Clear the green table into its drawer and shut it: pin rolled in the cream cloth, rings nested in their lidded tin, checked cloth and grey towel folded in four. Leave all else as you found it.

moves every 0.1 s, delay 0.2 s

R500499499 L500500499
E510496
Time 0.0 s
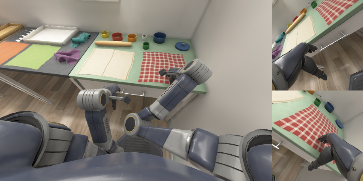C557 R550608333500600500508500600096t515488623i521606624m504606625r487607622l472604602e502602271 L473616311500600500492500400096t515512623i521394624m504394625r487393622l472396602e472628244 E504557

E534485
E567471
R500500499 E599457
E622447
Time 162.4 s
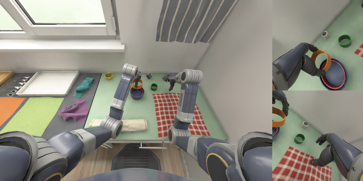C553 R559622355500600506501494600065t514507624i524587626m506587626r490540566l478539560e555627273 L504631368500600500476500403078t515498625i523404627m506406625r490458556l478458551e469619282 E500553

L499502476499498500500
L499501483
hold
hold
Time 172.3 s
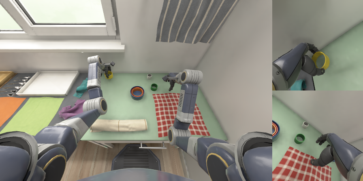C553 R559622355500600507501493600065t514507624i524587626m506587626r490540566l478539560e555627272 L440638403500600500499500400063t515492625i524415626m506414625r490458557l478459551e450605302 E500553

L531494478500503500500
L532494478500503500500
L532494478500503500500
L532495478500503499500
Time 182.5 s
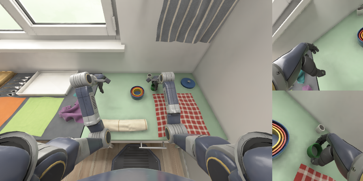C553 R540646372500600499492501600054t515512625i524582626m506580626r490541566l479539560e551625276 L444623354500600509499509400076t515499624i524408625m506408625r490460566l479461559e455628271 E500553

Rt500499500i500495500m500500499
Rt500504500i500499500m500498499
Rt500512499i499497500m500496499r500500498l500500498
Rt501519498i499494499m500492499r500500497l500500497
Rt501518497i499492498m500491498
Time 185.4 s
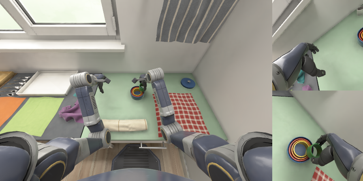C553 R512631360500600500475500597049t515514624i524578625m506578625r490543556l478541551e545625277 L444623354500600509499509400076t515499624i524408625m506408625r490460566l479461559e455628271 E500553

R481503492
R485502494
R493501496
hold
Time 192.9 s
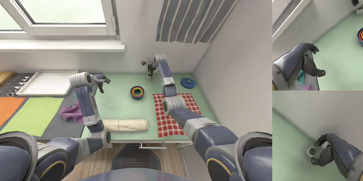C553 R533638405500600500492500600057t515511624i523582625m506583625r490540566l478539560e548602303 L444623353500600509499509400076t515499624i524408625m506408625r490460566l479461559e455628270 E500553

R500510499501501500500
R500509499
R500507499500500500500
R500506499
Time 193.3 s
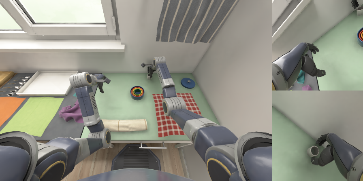C553 R533643405500600500493500600056t515512624i523582625m506583625r490540566l478539560e548604302 L444623353500600509499509400076t515499624i524408625m506408625r490460566l479461559e455628270 E500553

R501506499
hold
hold
hold
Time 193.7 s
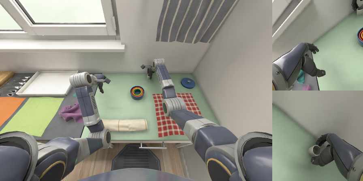C553 R533646405500600500492500600056t515512624i523582625m506583625r490540566l478539560e548604302 L444623353500600509499509400076t515499624i524408625m506408625r490460566l479461559e455628270 E500553

hold
Rt500504500i500496500m501496500
Rt500505500i500495500m501495500
Ri500495500m500495500
Rt500504500i500495500m500495500
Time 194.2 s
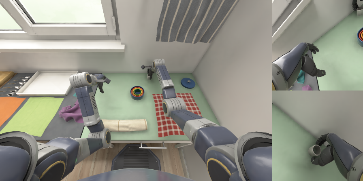C553 R533646405500600500492500600050t515514624i523579625m507579625r490540566l478539560e548604302 L444623353500600509499509400076t515499624i524408625m506408625r490460566l479461559e455628270 E500553

Rt500504500i500495500m500495500
Rt500504500i500495500m500495500
Rt500504500i500495500m500495500
Rt500504500i500495500m500495500
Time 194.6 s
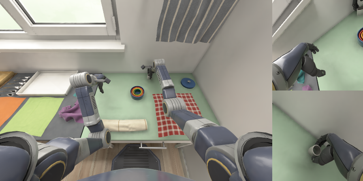C553 R533646405500600500492500600041t515519624i523574625m507574625r490540566l478539560e548604302 L444623353500600509499509400076t515499624i524408625m506408625r490460566l479461559e455628270 E500553

Rt499500500i501500500m500499500
Rt500507499i500498499m500497499
R500500499t501514498i499495499m500495498r500500497l501500498
Rt502519496i499492498m499492497
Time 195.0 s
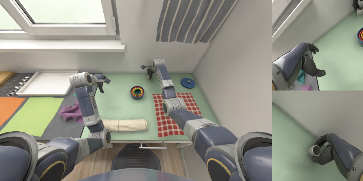C553 R533646405500600500492500600038t515519625i524572626m507571626r490540566l478539560e548604302 L444623353500600509499509400076t515499624i524408625m506408625r490460566l479461559e455628270 E500553

Rt502517496r500500497l501501497
Rt502518496i499490498m500491497r500500497l501501497
Rt501517496
R500499498r500500497l500500498
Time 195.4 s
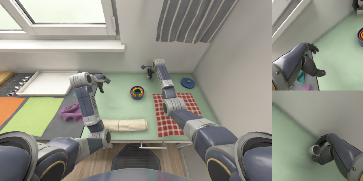C553 R533646405500600500492500600035t515521624i524572625m506571625r490540562l479539556e548604302 L444623353500600509499509400076t515499624i524408625m506408625r490460566l479461559e455628270 E500553

Rr500501497l500500498
hold
R500498499r500501498l500501498
R499492498
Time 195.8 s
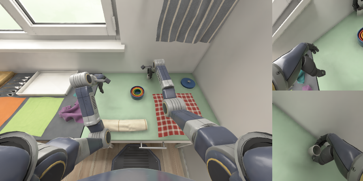C553 R533646405500600500492500600035t515521624i524572625m506570625r490541559l479540554e548604302 L444623353500600509499509400076t515499624i524408625m506408625r490460566l479461559e455628270 E500553

R498485496500499500500
R498481495r500501499l500501499
R497482494500499500500
R495484489500498500500
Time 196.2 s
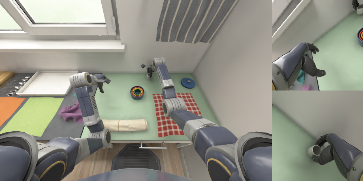C553 R532641404500600500492500600035t515521624i524572625m506570625r490541557l478541552e548604302 L444623353500600509499509400076t515499624i524408625m506408625r490460566l479461559e455628270 E500553

R491487483500497500500r499501499l500501499
R487491477500497500500
R484493472500497500500
R482494469500496500500
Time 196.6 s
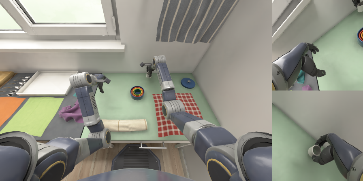C553 R529636399500600500489500599035t515521624i524572625m506570625r490542556l478542551e547606300 L444623353500600509499509400076t515499624i524408625m506408625r490460566l479461559e455628270 E500553

R482494468499496500500
R482495468499496500500
R482495468500496500500
R482495468500496500500
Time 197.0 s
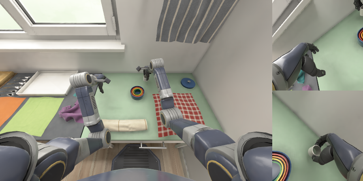C553 R520633384500600500482500598035t515521624i524572625m506570625r490542556l478542551e545615291 L444623354500600509499509400076t515499624i524408625m506408625r490460566l479461559e455628271 E500553

R482495468499496500500
R482495469499497500500
R483497471499497500500
R485500474
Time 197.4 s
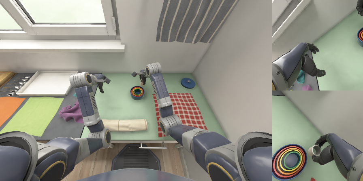C553 R514631372500600501478500597035t515521624i524572625m506570625r490542556l478542551e544620285 L444623354500600509499509400076t515499624i524408625m506408625r490460566l479461559e455628271 E500553

R487502477500499500500
R488504479
R490504481
R494503488
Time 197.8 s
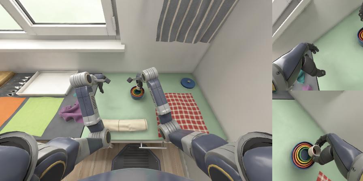C553 R507632361500600501475499597035t515521624i524572625m506570625r490542556l478542551e543623279 L444623354500600509499509400076t515499624i524408625m506408625r490460566l479461559e455628271 E500553

hold
hold
hold
R500501499
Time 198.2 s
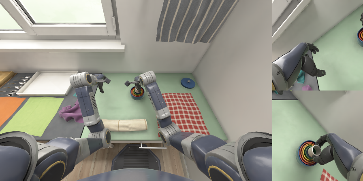C553 R505633358500600501475500597035t515521624i524572625m506570625r490542556l478542551e543625276 L444623354500600509499509400076t515499624i524408625m506408625r490460566l479461559e455628271 E500553

R500504499
R500506499
R501506499
R501505499
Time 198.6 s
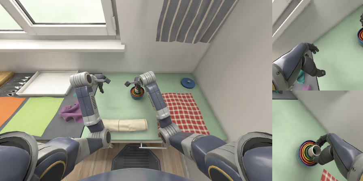C553 R504634358500600500475500597035t515521624i524572625m506570625r490542556l478542551e543625276 L444623354500600509499509400076t515499624i524408625m506408625r490460566l479461559e455628271 E500553

R501505499
R500505499
R500505499
R500505499499500501500
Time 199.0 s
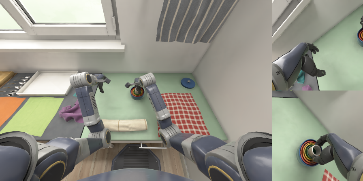C553 R505637358500600500475500597035t515521624i524572625m506570625r490542556l478542551e544626274 L444623354500600509499509400076t515499624i524408625m506408625r490460566l479461559e455628271 E500553

R500505499t502517496i498490498r500501500
R501506499
R501505499
R501503499
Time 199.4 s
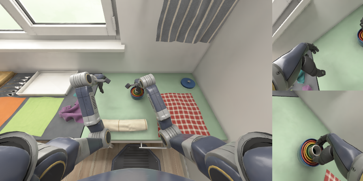C553 R504640358499600499475501597035t516521624i523572625m506570625r490543556l478542551e544626273 L444623354500600509499509400076t515499624i524408625m506408625r490460566l479461559e455628271 E500553

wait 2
Rt501513498i499492499m500494499
Rt500505500i500497500m500498500
Rt500499500i500501500m500501500
Rt500498500i500503500m500502500
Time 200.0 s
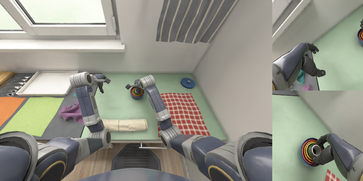C553 R505641358499600499475500597035t516521624i523572625m506570625r490543556l478542551e545627273 L444623354500600509499509400076t515499624i524408625m506408625r490460566l479461559e455628271 E500553

Rt500497500i500504500m500504500
Rt500497500i500504500m500505500
Rt500497500i500504500m500507500r500498503l501498503
Rm500507500r500499503l501497504
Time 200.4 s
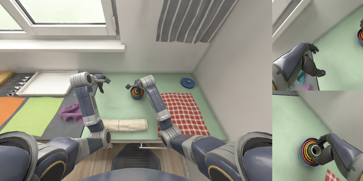C553 R505641358499600499475500597041t516518625i523575626m506573625r490543556l478542551e545627273 L444623354500600509499509400076t515499624i524408625m506408625r490460566l479461559e455628271 E500553

Rm500504500r500498506l500499503
Rl500499502
Rl500500502
Rr500500502
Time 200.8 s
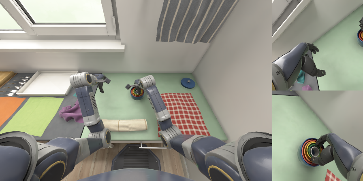C553 R505641358499600499475500597048t515515625i523578626m506579625r490541560l478540554e545627273 L444623354500600509499509400076t515499624i524408625m506408625r490460566l479461559e455628271 E500553

Rr500500502l501500502
Rm500499500r500500502
Rr500500502l500500502
R500498500l500500502
R501492500r500500501
R501487500
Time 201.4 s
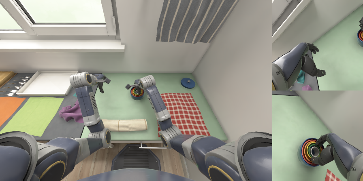C553 R505641358499600499475500597048t515515625i523578626m506579625r490541565l479540558e545627273 L444623354500600509499509400076t515499624i524408625m506408625r490460566l479461559e455628271 E500553

R502484500
R505485500501500499500
R513487502501501499500
R523490504500502500500
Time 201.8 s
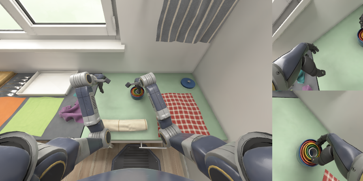C553 R505635358500600500475500597048t515515625i523578626m506579625r490541566l478540559e544625275 L444623354500600509499509400076t515499624i524408625m506408625r490460566l479461559e455628271 E500553

R534493507500504500500
R542496509500506500500t500501500i500499500
R546498509500506500500m500499500
R546498509500506500500
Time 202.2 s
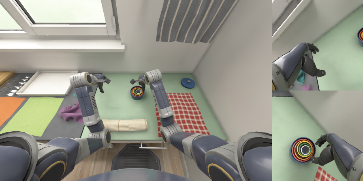C553 R517632361500600500480500598048t516515625i523578626m506579625r490541566l478540559e547625276 L444623354500600509499509400076t515499624i524408625m506408625r490460566l479461559e455628271 E500553

R546498509500506500500
R546498510500506500500t500501500
R546498510500507500500m500499500
R546497510500507500500
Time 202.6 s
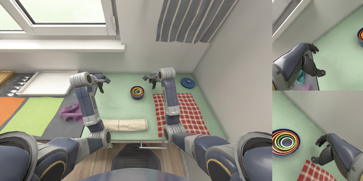C553 R537631365500600500489500599047t516516625i523577626m506578625r490541566l478540559e551625278 L444623354500600509499509400076t515499624i524408625m506408625r490460566l479461559e455628271 E500553

R546497509501506499500t499500500
R547498509501506499500t499501500i500499500
R547498509500506500500
R546497509500506500500
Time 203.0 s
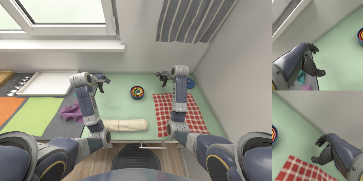C553 R555630369500600500497500600046t515517625i523577626m506577625r490541566l478540559e554623280 L444623354500600509499509400076t515499624i524408625m506408625r490460566l479461559e455628271 E500553

R545497510500507500500
R546498510500507500500t500501500i500499500
R546498509501506499500m500499500
R546497509501506499500
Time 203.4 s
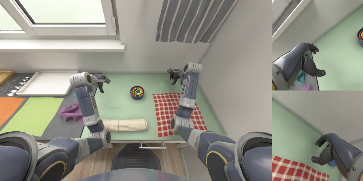C553 R577630374499600500508500600044t515517625i523576626m506577625r490541566l478540559e561619286 L444623354500600509499509400076t515499624i524408625m506408625r490460566l479461559e455628271 E500553

R544497509500506500500
R541499509500506500500m500499500
R536501509501505499500
R531503508501504499500
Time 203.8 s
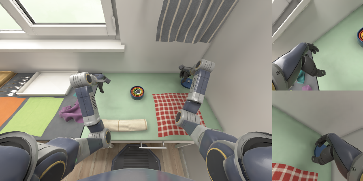C553 R595629378500600500516500599043t515518625i523576626m506576625r490541566l478540559e566615290 L444622354500600509499509400076t515499624i524408625m506408625r490460566l479461559e455628271 E500553

R525506507
R519508507
R516509508
R515509507
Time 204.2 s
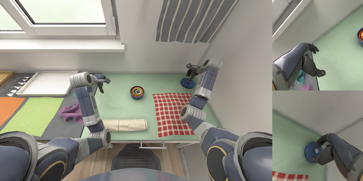C553 R610632382500600500521500598043t515518625i523576626m506575625r490541566l478540559e573609294 L444622354500600509499509400076t515499624i524408625m506408625r490460566l479461559e454628271 E500553

R514509507
R513509506
R508505504
hold
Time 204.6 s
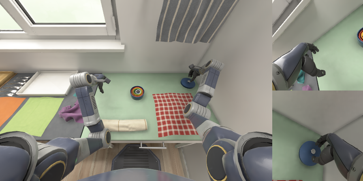C553 R616636385500600500521500598043t515518625i523576626m506575625r490541566l478540559e575606295 L444622354500600509499509400076t515499624i524408625m506408625r490460566l479461559e454628270 E500553

hold
hold
hold
hold
R499499499
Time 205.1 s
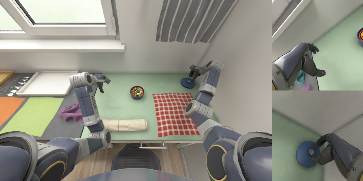C553 R618637386500600500521500598043t515518625i523576626m506575625r490541566l478540559e576605296 L444622354500600509499509400076t515499624i524408625m506408625r490460566l479461559e454628271 E500553

R498499499
hold
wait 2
R500504498
R499510498
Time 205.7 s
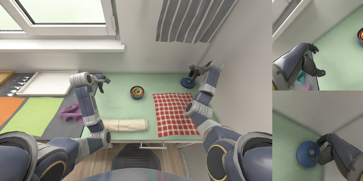C553 R618637387500600500521500598043t515518625i523576626m506575625r490541566l478540559e576605296 L444622354500600509499509400076t515499624i524408625m506408625r490460566l479461559e454628271 E500553

R499512498
R499511498
R499510498
R499508498
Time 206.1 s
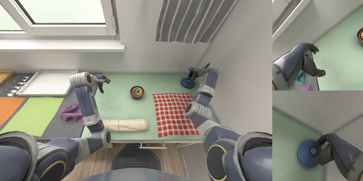C553 R618642386500600500521500598043t515518625i523576626m506575625r490541566l478540559e576607295 L444622354500600509499509400076t515499624i524408625m506408625r490460566l479461559e454628271 E500553

R500506499
R500505499
R499505499
R499505499
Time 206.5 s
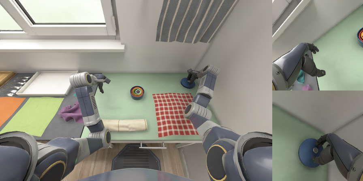C553 R618645386500600500521500598043t515518625i523576626m506575625r490541566l478540559e576608294 L444622354500600509499509400076t515499624i524408625m506408625r490460566l479461559e454628271 E500553

R499503499
hold
hold
Rt500506500i500495500m500495500
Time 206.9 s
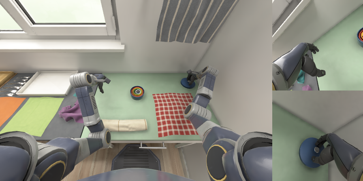C553 R618647386500600500521500598042t515518625i523576626m506575625r490541566l478540559e576608294 L444622354500600509499509400076t515499624i524408625m506408625r490460566l479461559e454628271 E500553

hold
Rt500506500i500494500m500495500
Rt500506500i500494500m500495501
Rt500505500i500494500m500496501
Rt500506500i500494500m500495500
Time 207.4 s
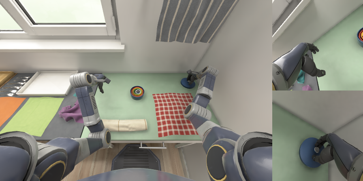C553 R618647386500600500521500598030t515524625i523569626m506569625r490541566l478540559e576608294 L444622354500600509499509400076t515499624i524408625m506408625r490460566l479461559e454628271 E500553

Rt500506500i500494500m500494500
Rt500506499i500499499m500494499
Rt500506499m500494499
Rt500504499i500496499m500498499
